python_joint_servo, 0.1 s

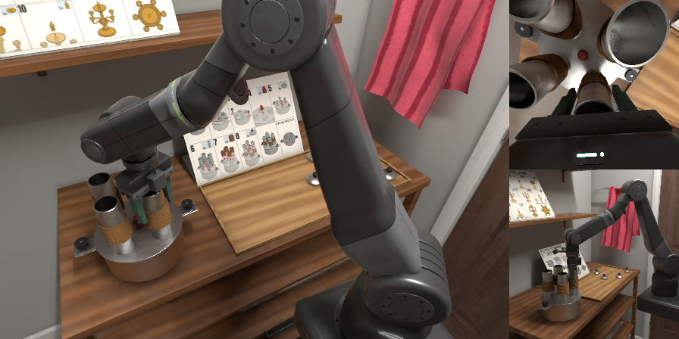R joints -52 37 82 0 61 15, 427 362 187, 0 0 -100, 59 -80 0, 68. Torso joints 494. Base. Camera -124 322 703, 73 -27 -63, -35 -94 -1
arm.servo_j([-0.906, 0.645, 1.427, -0.002, 1.072, 0.270])
arm.gripper.move(0.068)
torso.move(0.494)
base.move(0.000, 0.000, 0.000)

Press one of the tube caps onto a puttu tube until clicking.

arm.servo_j([-0.905, 0.626, 1.411, -0.002, 1.106, 0.269])
